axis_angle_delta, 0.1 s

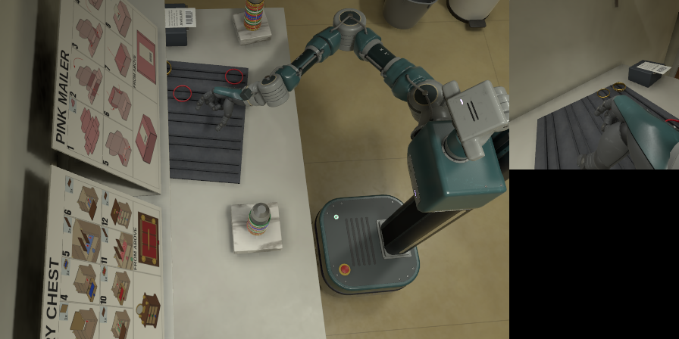R 645 -257 113, 57 43 -70, 60 -80 -1, 51, tips 15 2 124, 15 92 125, 6 44 74, -9 40 66, -21 39 59. Base. Camera 687 458 1514, -11 -36 -93, -99 10 8

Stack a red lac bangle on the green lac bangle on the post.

position: 2.5 -4.6 -0.8; rotation: -0.10 0.07 -0.99 6.5; gripper: 5.1; thumb: 0.0 0.0 0.0; index: 0.0 0.0 0.0; middle: 0.0 0.0 0.0; ring: 0.0 0.1 0.0; little: 0.0 0.0 0.0
